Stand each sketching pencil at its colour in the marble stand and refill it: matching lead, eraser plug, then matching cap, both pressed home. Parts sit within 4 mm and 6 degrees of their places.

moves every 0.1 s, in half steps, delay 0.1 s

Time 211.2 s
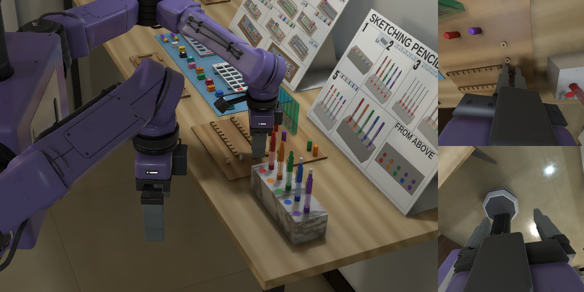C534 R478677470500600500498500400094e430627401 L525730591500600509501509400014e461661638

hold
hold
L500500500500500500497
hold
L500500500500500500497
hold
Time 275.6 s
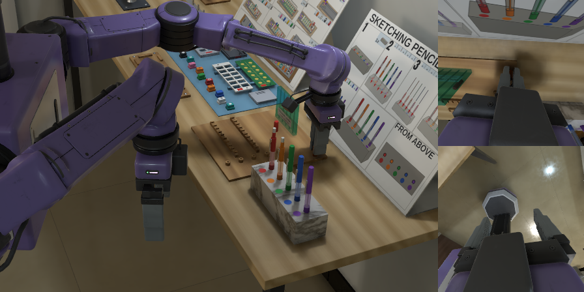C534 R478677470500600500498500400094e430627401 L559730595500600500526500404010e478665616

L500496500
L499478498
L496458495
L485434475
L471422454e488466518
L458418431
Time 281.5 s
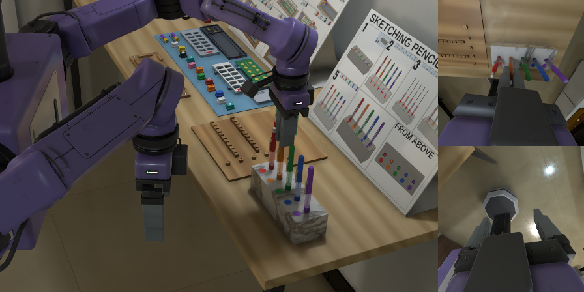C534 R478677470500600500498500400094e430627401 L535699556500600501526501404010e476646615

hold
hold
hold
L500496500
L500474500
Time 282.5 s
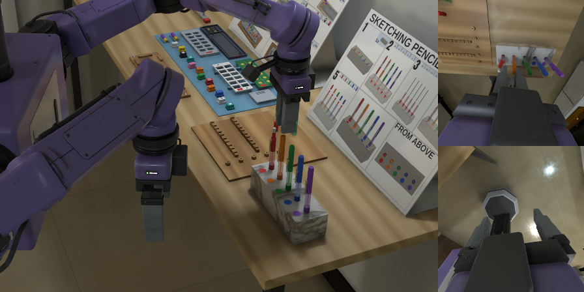C534 R478677470500600500498500400094e430627401 L535691560500600501527501404019e474643617

L506530635500492500500e457528572
L505544633500492500500e458536567
L506556629502492499500e460538559
L505566625500492500500e462540552
L506574621500492500500e465542545
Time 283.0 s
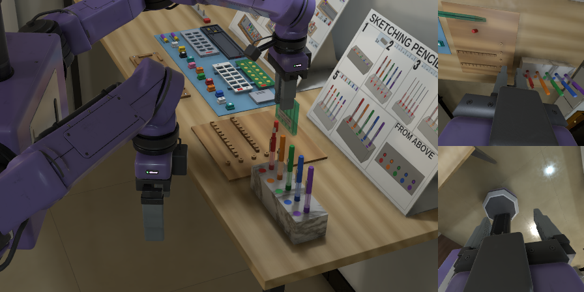C534 R478677470500600500498500400094e430627401 L537696588500600500533500405019e465648632

L506578619500492500500e464542541
L504582615502492499500
L504580607502494499500
L504574582
L502564551500498500500
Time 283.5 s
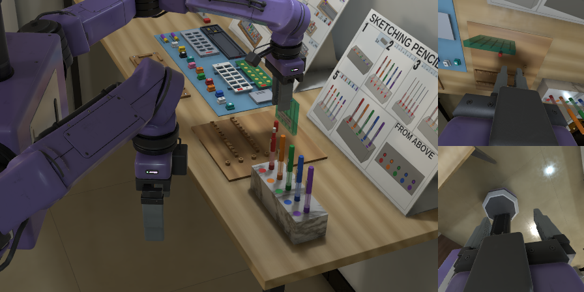C534 R478677470500600500498500400094e430627401 L538713613499600500538500408019e459657640

L500542523
hold
hold
L500500500
hold
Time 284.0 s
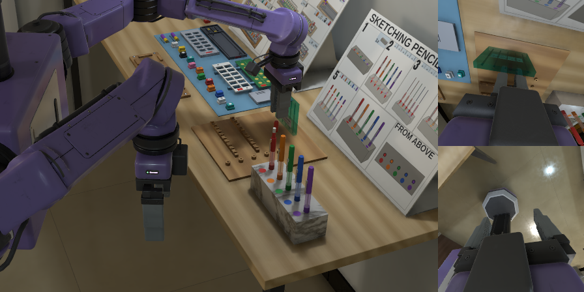C534 R478677470500600500498500400094e430627401 L538722620499600500539500408019e458659641

hold
hold
L500516500
L500532500499498498500
L500546500
L500546500e502522501
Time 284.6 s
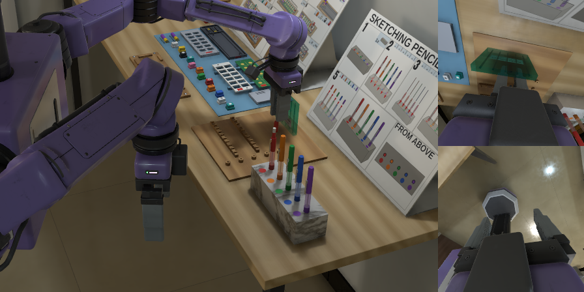C534 R478677470500600500498500400094e430627401 L538725620500600500539500408019e458660641

L500532500
hold
hold
L500500500
hold
L500500500500500500481
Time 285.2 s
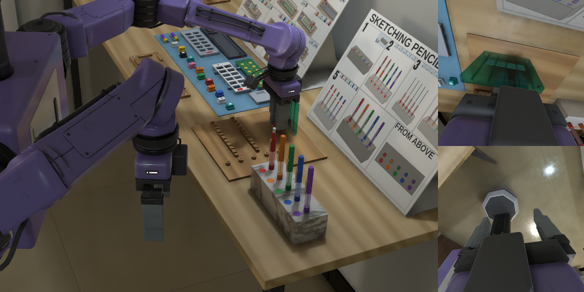C534 R478677470500600500498500400094e430627401 L538730620500600500540500408019e458663641

hold
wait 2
L500498500
L499480498
L498460494
L496438472500502500500
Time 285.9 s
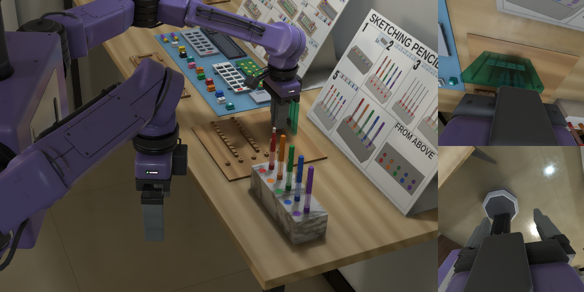C534 R478677470500600500498500400094e430627401 L538730620500600500540500408010e458663641

L493428446
L490426418501504502500
L488430402e516474483
L486434396501504502500
L486434394500504500500
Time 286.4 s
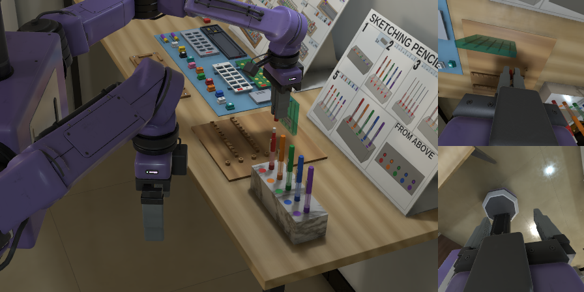C534 R478677470500600500498500400094e430627401 L537715608500600500538500408010e459657640

L487434394500504500500
L487434392500504500500
L487436394e532464458
L486436394500504500500e532468456
L487438398
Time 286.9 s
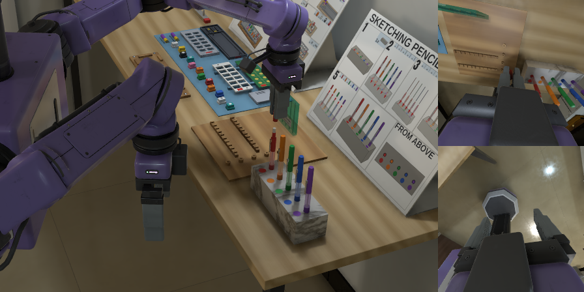C534 R478677470500600500498500400094e430627401 L534701586500600501536500407010e465649633

L489442406498504501500
L490450420
L491462438
L494478464500502500500
L498488484
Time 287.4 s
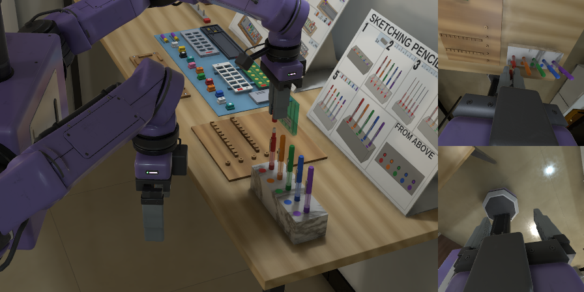C534 R478677470500600500498500400094e430627401 L531690566500600500534500406010e470642623

hold
hold
hold
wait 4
L501514502
L503524503498500501500e504518505
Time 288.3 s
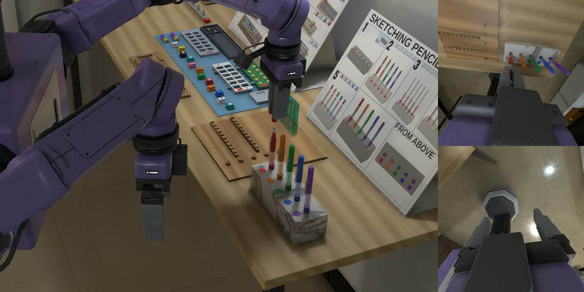C534 R478677470500600500498500400094e430627401 L531688564500600500533500406010e471641622

L503532503e504524507
L502528501
L500528500
L499526498500500500500
L498528499
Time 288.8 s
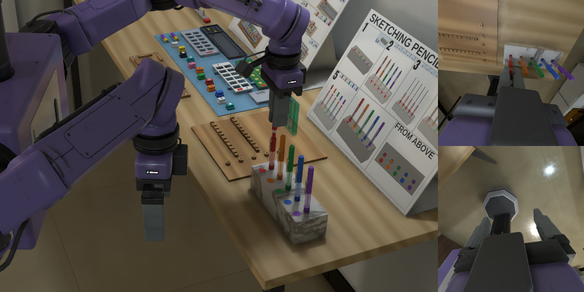C534 R478677470500600500498500400094e430627401 L532694565500600499533499406010e471644623

L499526498
L500520500
L501514502
L500512500
L500514500
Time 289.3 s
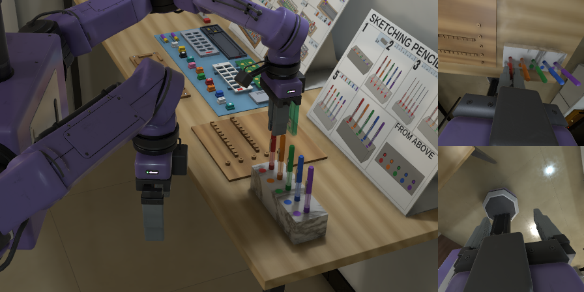C534 R478677470500600500498500400094e430627401 L532698564500600499533499406010e472646623

L501516502
L501516502
hold
hold
L501510502
L501500502
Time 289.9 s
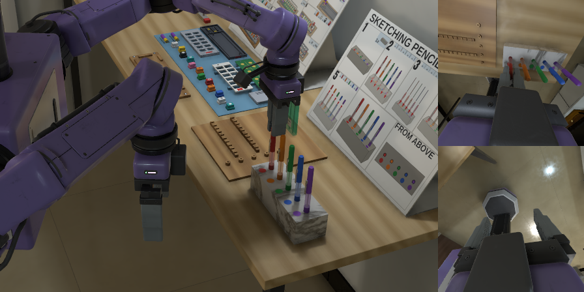C534 R478677470500600500498500400094e430627401 L531699564500600499533499406010e471646624

L500494500500506500500
L500490500500512500500
L500488500500512500500
hold
hold
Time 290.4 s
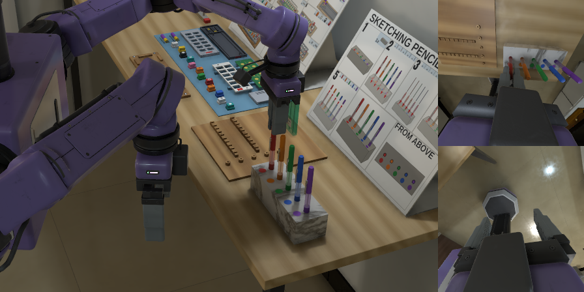C534 R478677470500600500498500400094e430627401 L531697565500600499528499404010e471645624

hold
hold
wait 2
L499506498e502510501
L499512498
hold
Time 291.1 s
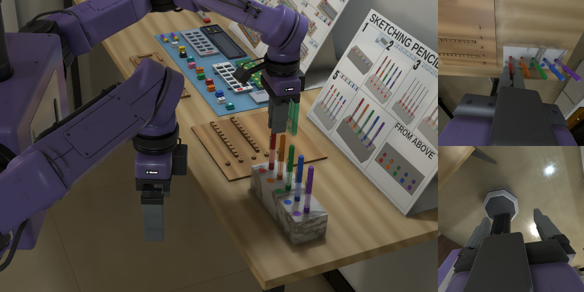C534 R478677470500600500498500400094e430627401 L532697564500600499527499404010e471645623

hold
hold
hold
L498500501500500500520
hold
hold
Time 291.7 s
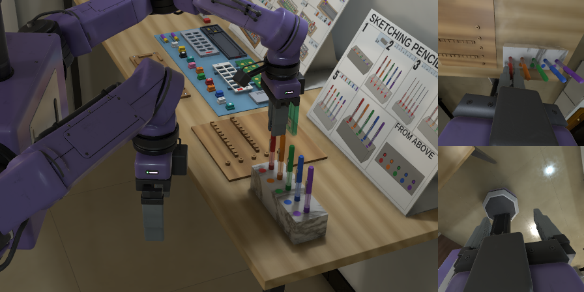C534 R478677470500600500498500400094e430627401 L531698564500600500527500404010e472647624

L500500500
L500488500
L500468500
L484448502
L456440506500496500500
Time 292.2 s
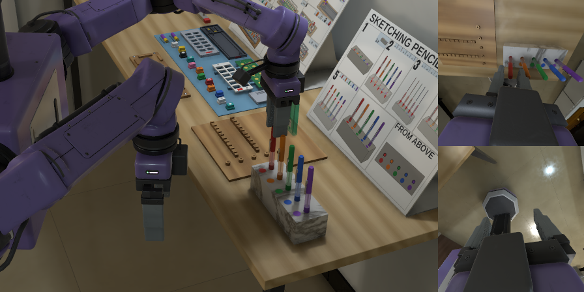C534 R478677470500600500498500400094e430627401 L531697564500600500527500404030e471646623

L420448511500492500500e457472541
L391466517500488500500e445482557
L375482520501486502500e436492563
L370490519501486502500e434496562
L382492518501488502500e440500552
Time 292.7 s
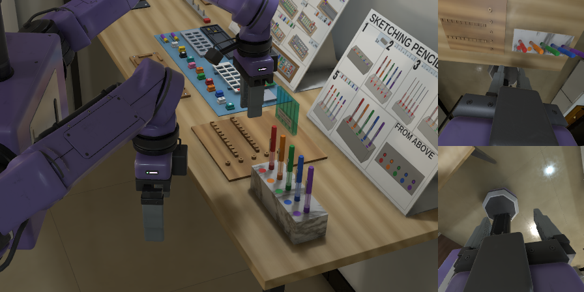C534 R478677470500600500498500400094e430627401 L515687567501600499533499406030e462640632

L404494514501490502500
L434496510
hold
L486500502
hold
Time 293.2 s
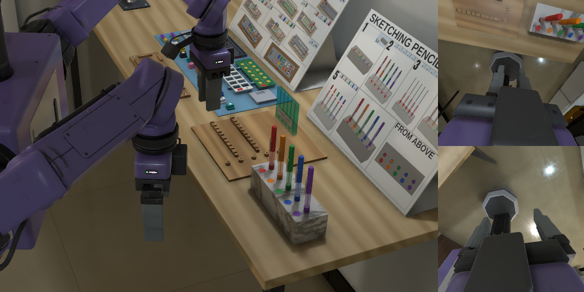C534 R478677470500600500498500400094e430627401 L497686570501600500539499408030e452640641

hold
hold
L500500500
hold
hold
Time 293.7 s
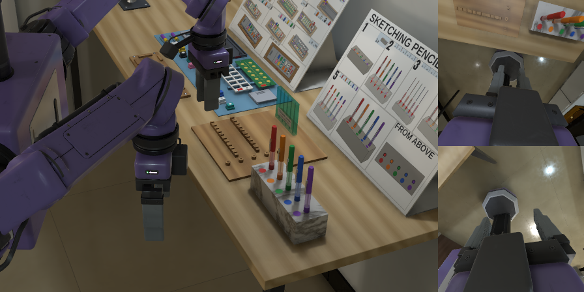C534 R478677470500600500498500400094e430627401 L496686570500600500539500408030e452640641

hold
hold
hold
hold
hold
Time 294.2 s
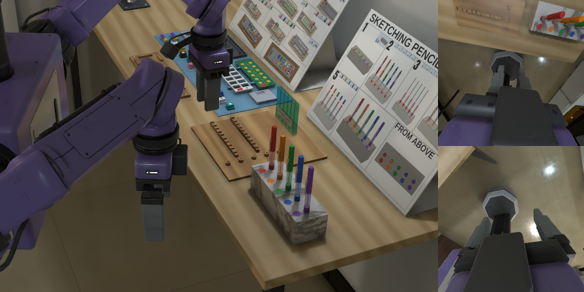C534 R478677470500600500498500400094e430627401 L496686570500600500539500408030e452640641

done
